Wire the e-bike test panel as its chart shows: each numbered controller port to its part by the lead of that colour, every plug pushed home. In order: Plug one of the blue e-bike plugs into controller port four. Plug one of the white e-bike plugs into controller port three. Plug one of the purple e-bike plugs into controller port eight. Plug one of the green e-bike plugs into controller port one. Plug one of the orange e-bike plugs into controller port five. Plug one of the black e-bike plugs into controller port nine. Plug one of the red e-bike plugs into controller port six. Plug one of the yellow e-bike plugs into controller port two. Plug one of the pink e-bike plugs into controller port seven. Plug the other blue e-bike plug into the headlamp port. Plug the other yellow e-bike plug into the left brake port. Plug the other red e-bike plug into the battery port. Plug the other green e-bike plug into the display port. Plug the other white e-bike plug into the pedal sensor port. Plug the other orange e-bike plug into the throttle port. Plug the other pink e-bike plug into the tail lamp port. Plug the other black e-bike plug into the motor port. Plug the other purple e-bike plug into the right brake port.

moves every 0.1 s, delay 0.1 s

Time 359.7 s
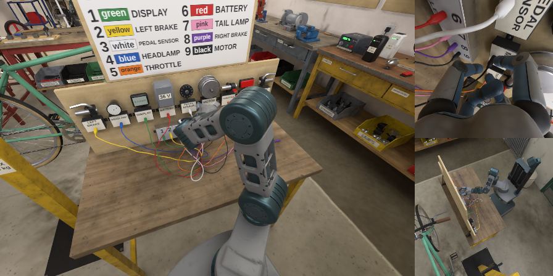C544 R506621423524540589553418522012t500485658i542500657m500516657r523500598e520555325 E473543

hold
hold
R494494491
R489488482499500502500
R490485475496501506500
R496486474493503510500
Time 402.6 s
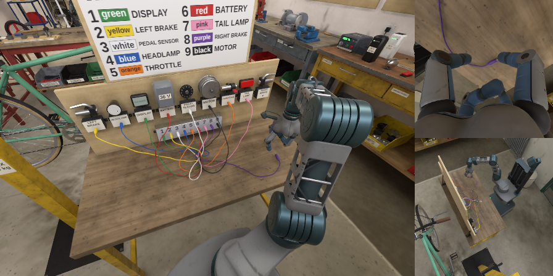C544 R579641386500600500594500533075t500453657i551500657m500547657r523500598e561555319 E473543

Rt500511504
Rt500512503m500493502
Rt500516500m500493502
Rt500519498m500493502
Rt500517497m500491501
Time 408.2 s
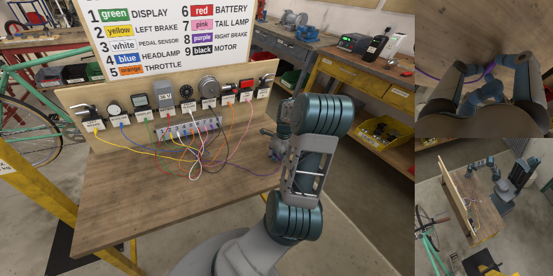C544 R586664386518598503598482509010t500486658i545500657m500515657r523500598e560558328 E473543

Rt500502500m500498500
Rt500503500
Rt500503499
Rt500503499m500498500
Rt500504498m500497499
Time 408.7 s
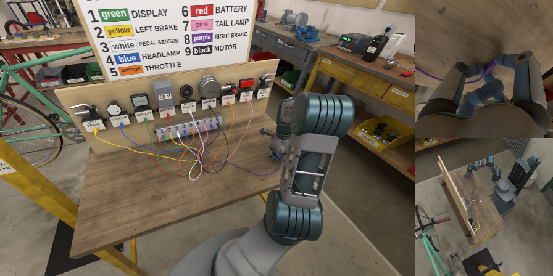C544 R586664386518598503598482509007t500488658i545500657m500514658r523500598e560558328 E473543

Rt500503499
hold
Rt500501500
hold
R500499500i499500501
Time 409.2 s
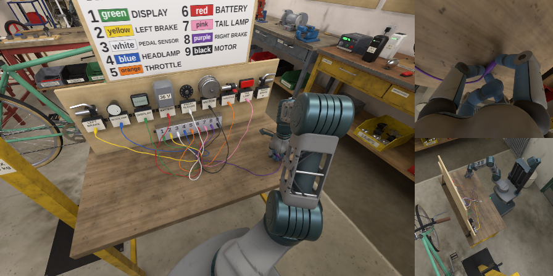C544 R586663386518598503598482509006t500490657i545500657m500514658r523500598e560558328 E473543

R500498500
R499495499502499501500
R499493499504499501500t500502499i500500499e504497485
R499490498507499501500
R499489498508499501500
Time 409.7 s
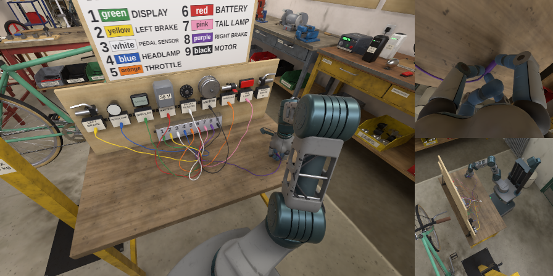C544 R586661386517598507598483509004t500490657i544500658m500513657r523500598e560557325 E473543

R497488498509498501500
R497488498510498501500
R498488498509498501500
R499490498508499501500
R498493499505499501500
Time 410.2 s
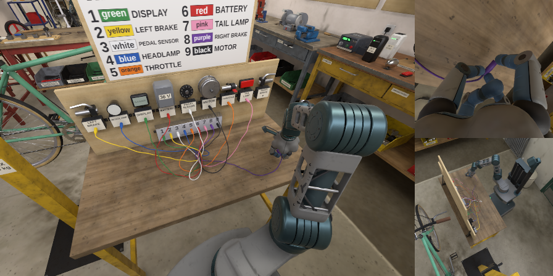C544 R585655386515596523598482509004t500490657i545500657m500513657r523500598e561554312 E473543

hold
hold
hold
hold
Ri490500501
Ri493500502
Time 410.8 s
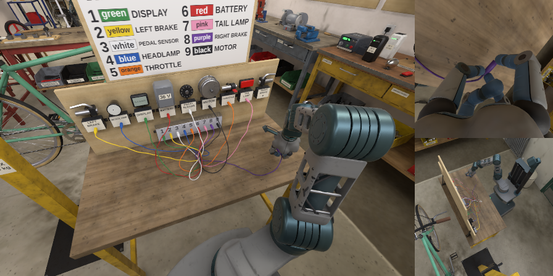C544 R585654385514595526598483509004t500490657i545500657m500513657r523500598e561553309 E473543

Ri493500502
Ri492500501
Ri490500500
Ri489500499
Ri488500498
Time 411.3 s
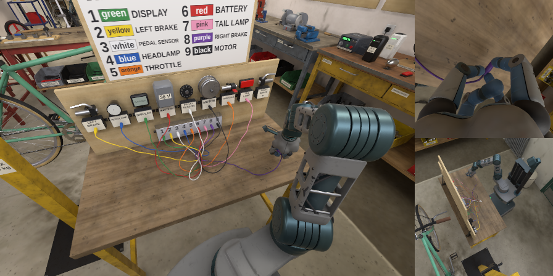C544 R585654385514595526598483509004t500490657i534500659m500513657r523500598e561553309 E473543

hold
hold
hold
R500498500i499500500
R499489499501500499500
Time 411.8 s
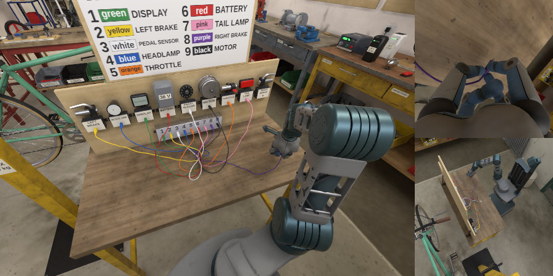C544 R585654385514595526598483509004t500490657i523500657m500513657r523500598e561553309 E473543

R498479500502499499500
R497470509505497497500
R498466520508495494500
R499468531510493491500
R499472536512491491500
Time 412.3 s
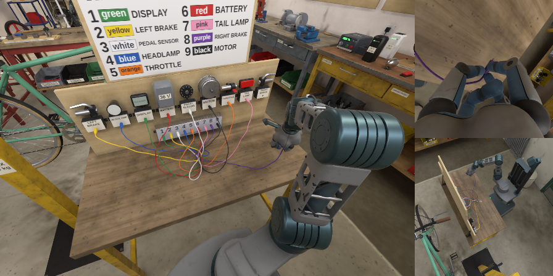C544 R584642389518593534597477512004t500490657i523500658m500513657r523500598e559552303 E473543

R500475538513491491500
R501475537513491491500
R501475537512490491500
R501475538512490492500
R501476537513489492500
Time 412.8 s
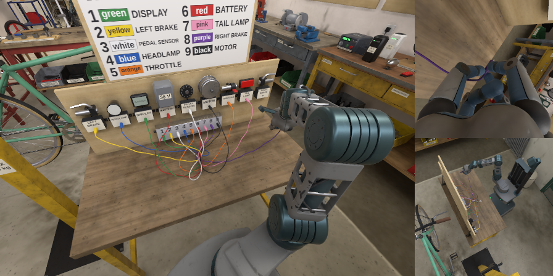C544 R584628409524579556589459520004t500490657i522500658m500513657r523500598e557552306 E473543

R501477537513489492500
R500481537512490492500
R498487537510492492500
R495496535508494492500
R492503531506496493500
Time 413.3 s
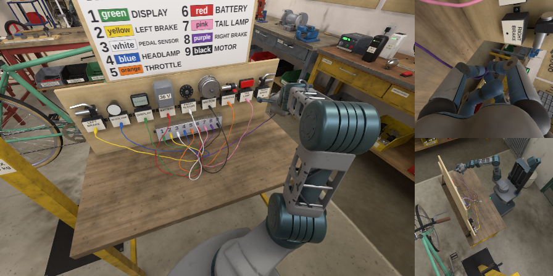C544 R584617429523563574577442525004t500490657i522500658m500513657r523500598e558553314 E473543

R491508528504498493500e497508524
R491510525503500493500
R492510521503500494500
R492509518502500495500
R496505510
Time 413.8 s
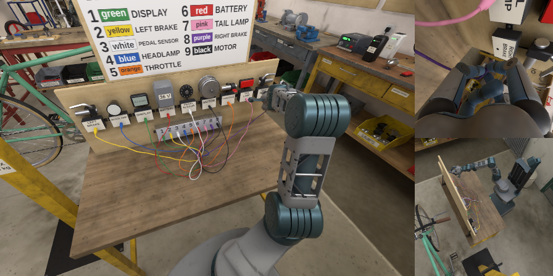C544 R580620444527554579569431524004t500490657i522500658m500513657r523500598e555557326 E473543

R498502503501500499500
hold
hold
hold
hold
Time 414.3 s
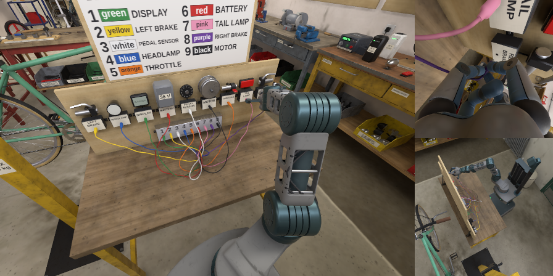C544 R579621447529553580567429523004t500490657i522500658m500513657r523500598e554558329 E473543

hold
R500500502499499500500
R500499503499498500500
R500499504499497500500
R500499504498497499500
R500499504498497499500
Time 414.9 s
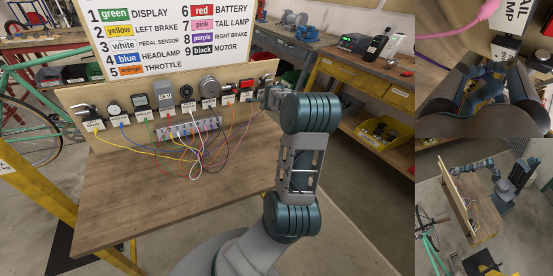C544 R579621448526554580566429526004t500490657i522500658m500513657r523500598e555558330 E473543

R498500504499497500500
R499500504499498500500
R499500504
R498500504500499500500
R499499503
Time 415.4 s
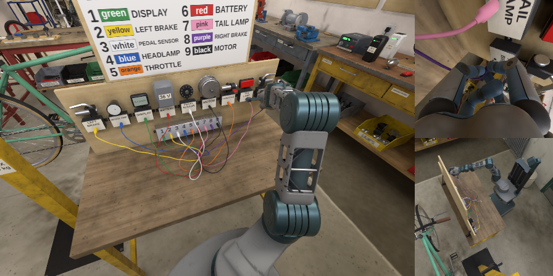C544 R578621450524555580565430530004t500490657i522500658m500513657r523500598e555559331 E473543

hold
hold
hold
hold
hold
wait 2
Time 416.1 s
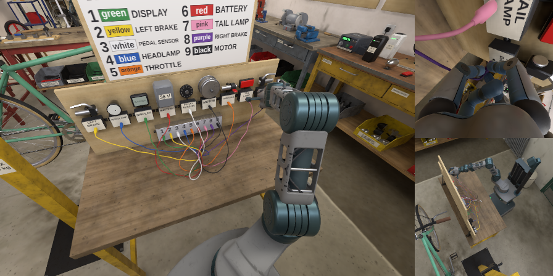C544 R578621451523555580564429530004t500490657i522500658m500513657r523500598e555559332 E473543

hold
hold
hold
hold
hold
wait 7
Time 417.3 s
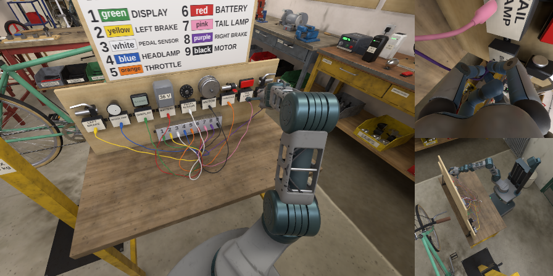C544 R578621451523555580564429530004t500490657i522500658m500513657r523500598e555559332 E473543

hold
R501500499
R501500497
R502500495
R502500495
hold
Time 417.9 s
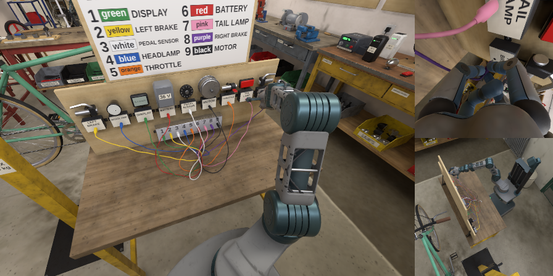C544 R579621449523555580564429530004t500490657i522500658m500513657r523500598e556559331 E473543

hold
hold
R499500500501499500500
R499500501502498501500
R499500501503498501500
R500500501503498501500
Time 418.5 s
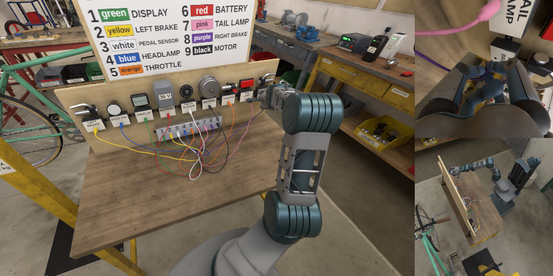C544 R579621449522554581564429529004t500490657i522500658m500513657r523500598e556559330 E473543

R499501501502498501500
R499501502502498501500
R499500503
R499500503
R499500503
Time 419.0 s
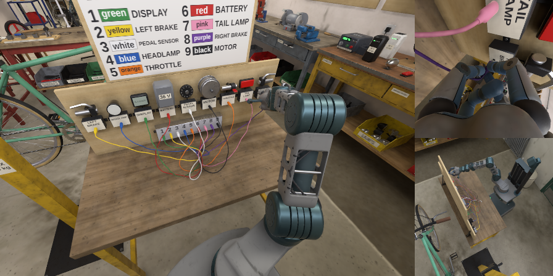C544 R578621450519551584565429529004t500490657i522500658m500513657r523500598e558559330 E473543

hold
hold
hold
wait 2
R499500503
R498500505
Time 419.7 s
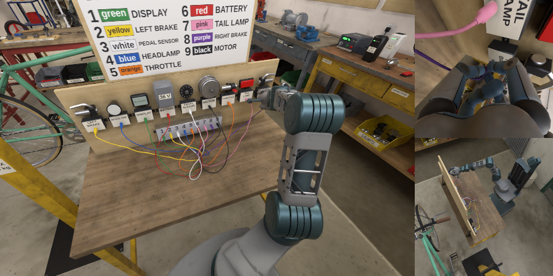C544 R578621451519551584565429529004t500490657i522500658m500513657r523500598e557559330 E473543

R497500507
R497500508
R496500509
R495500510
hold
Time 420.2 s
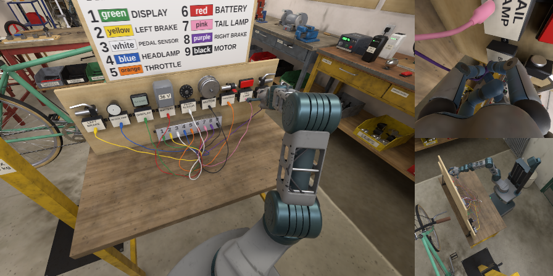C543 R578621453519551584565429528003t500490657i522500658m500512657r523500598e557560333 E473543

hold
hold
hold
R498500501
R499500497
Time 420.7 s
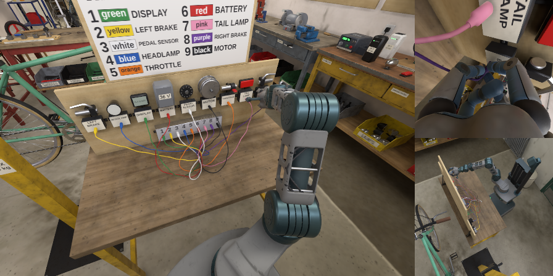C543 R578621454519551584565429528003t500490657i522500658m500512656r523500598e557560333 E473543

R500500493
R502499491
R505500489
R506500490
R504500493
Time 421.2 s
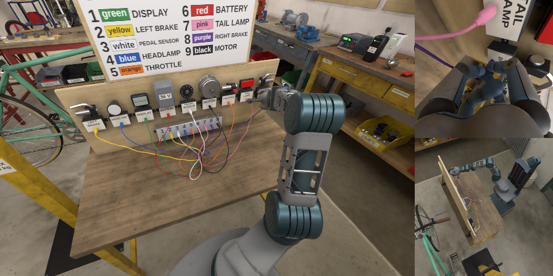C544 R578621450519551584564429529002t500491657i522500658m500512657r523500598e558559330 E473543

hold
Rt500502499
hold
hold
Rt500494500i507500499m500504501
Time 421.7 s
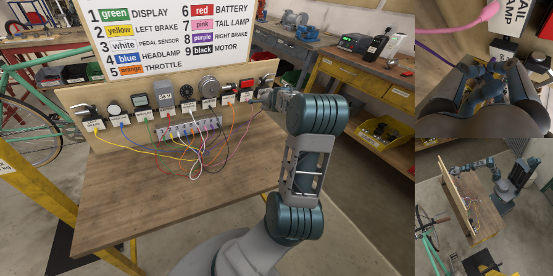C544 R579621448518551584564429529003t500490657i522500658m500512657r523500598e558558328 E473543

hold
Ri508500499
R501501499i510500500
R500501500i511500501
Ri512500501
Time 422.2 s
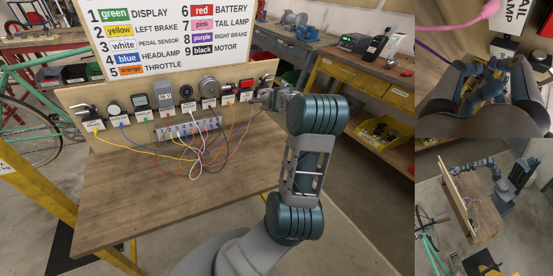C544 R579621448519551584565429529012t500484657i532500657m500516658r523500598e558558328 E473543

R500500499i511500501
hold
hold
Ri502500500
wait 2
R496493492
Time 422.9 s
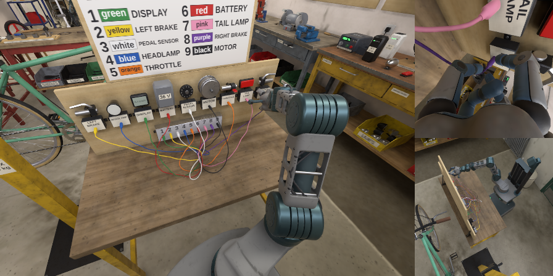C544 R579621448519551584565429529012t500484657i545500658m500516658r523500598e558558328 E473543

R492486484499500501500
R492481476497501505500
R497482473494502509500
R502486476492502511500
R506490479491502512500
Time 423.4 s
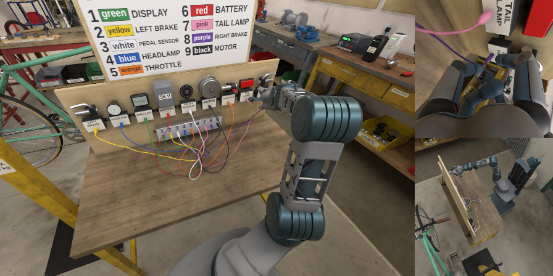C544 R576615440517556581569435530013t500484657i545500658m500516658r523500598e557555319 E473543

R508492481491502512500
R508492481491502512500
R508492480490502512500
R507492479490502511500
R505492475489503510500
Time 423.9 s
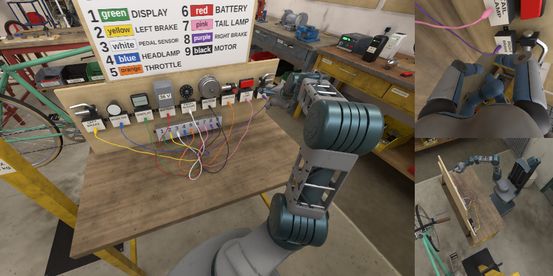C544 R579611428506570571582456536013t500484657i545500658m500516658r523500598e561554313 E473543

R501491471489504509500
R498491469488504508500
R497491467487504507500e505499491
R497491466487504507500
R496491465487504508500
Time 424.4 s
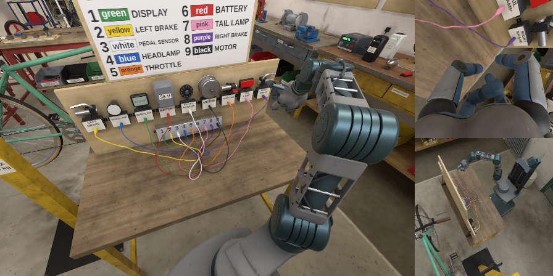C544 R580607412499583555590477537013t500484657i545500658m500516658r523500598e562553307 E473543

R495491466487504508500
R496491467487503507500
R498493472488502506500
R499496478491502505500
R500499488495501503500
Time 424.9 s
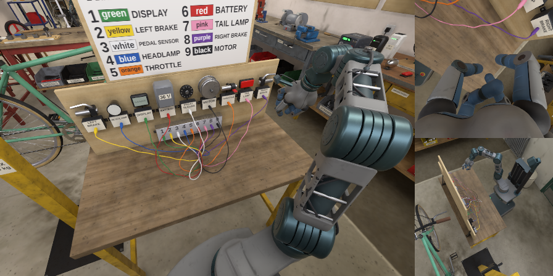C544 R577602395491593537594496534013t500484657i545500658m500516658r523500598e566553306 E473543

hold
hold
R499501500499500501500
hold
hold
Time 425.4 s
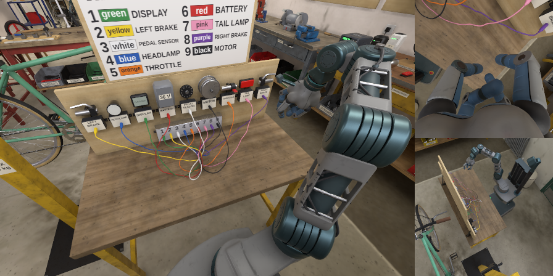C544 R577602391489594533594500533013t500484657i545500658m500516658r523500598e568554308 E473543

hold
Rt500487499i519500501m500508500
Rt500482502
Rt500467508i517500501m500519506
Rt500467506i511500501m500519505
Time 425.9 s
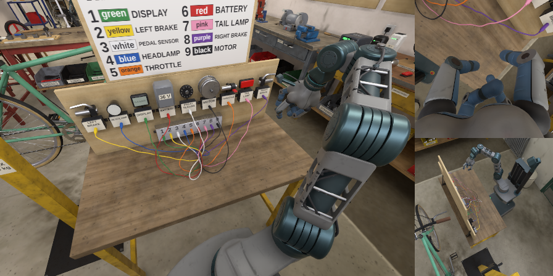C544 R577602391488594532594500533032t500471658i560500659m500522658r523500598e568554309 E473543

Rt500466502i508500500m500519504
Rt500465497i508500501m500519503
Rt500469495i507500500m500519502
Rt500477496i506500501m500520501
Rt500484496i507500500m500520500
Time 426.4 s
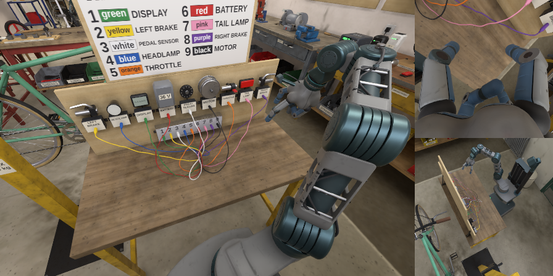C544 R577602391488594532594500533113t500418660i571500660m500550664r523500598e568554309 E473543

Ri506500500m500520498
Ri507500500m500520497
Ri506500500m500520496
Ri506500500m500518496
Ri507500499m500514496
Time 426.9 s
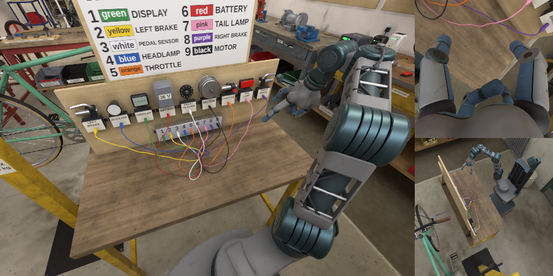C544 R577602391488594532594500533153t500406657i581500660m500579661r523500598e568554309 E473543

Ri507500499m500511497
Ri507500498m500508497
Ri507500498
Ri506500498m500503499
Ri504500499
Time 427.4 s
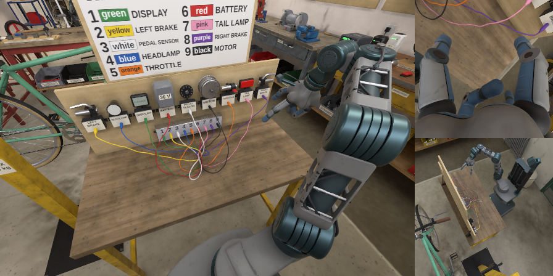C544 R577602391488594532594500533161t500406657i590500658m500593657r523500598e568554309 E473543

hold
hold
hold
hold
hold
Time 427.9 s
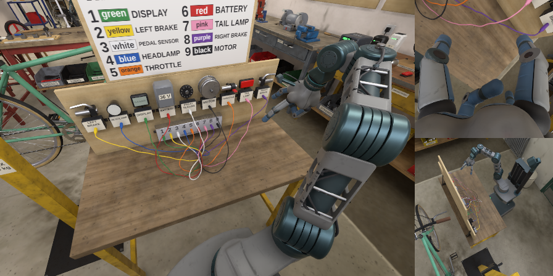C544 R577602391488594532594500533161t500406657i594500657m500594657r523500598e568554309 E473543

hold
hold
hold
hold
hold
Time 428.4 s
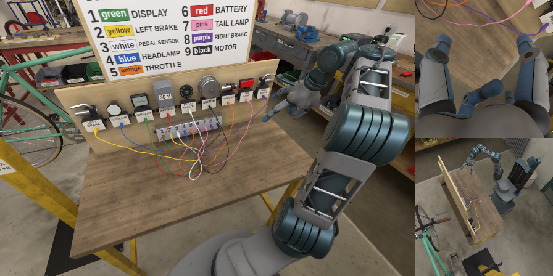C544 R577602391488594532594500533161t500406657i594500657m500594657r523500598e568554309 E473543

done
